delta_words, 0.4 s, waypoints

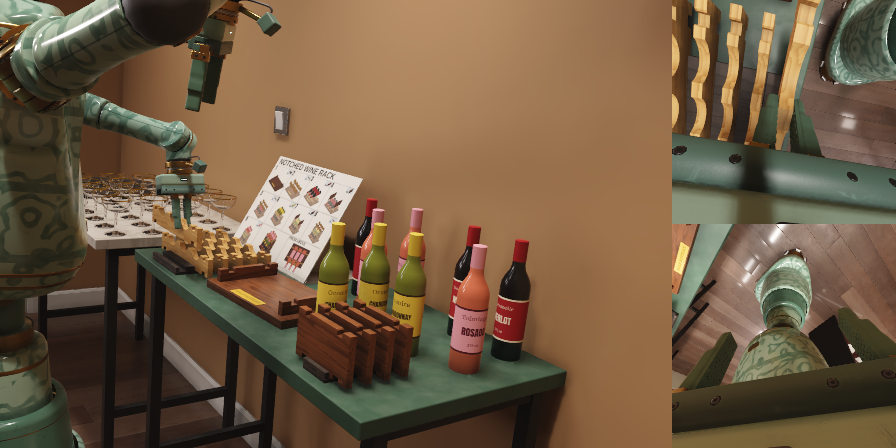R -203 43 1072, -14 99 6, -1 6 -100, 110. L -345 373 1654, 15 96 -23, -83 0 -56, 14. Base. Camera 495, 2 20 98, 100 -9 0

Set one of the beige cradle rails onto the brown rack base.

R right 2 down 1 near 1 tipaway 0 L right 2 near 1 tipaway 0 close 14 B531463482
